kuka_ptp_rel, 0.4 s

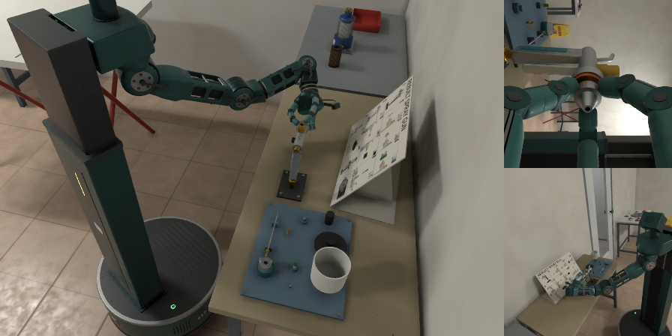R joints 20 57 48 -59 -113 123, 431 -339 970, -87 -50 0, -25 43 87, 22, tips 0 -19 153, 17 10 153, -17 10 153. Torso joints 517. Base. Camera -396 -894 1735, 52 49 -70, 70 -72 2

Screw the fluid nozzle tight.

PTP_REL {A1 -1.83, A2 -6.54, A3 6.63, A4 -16.95, A5 13.85, A6 23.05}
GRIP(4.9)
SET_thumb({thumb_x 0.0, thumb_y 3.4, thumb_z -2.3})
SET_index({index_x -7.1, index_y -4.4, index_z -3.4})
SET_middle({middle_x 6.6, middle_y -4.6, middle_z -3.5})
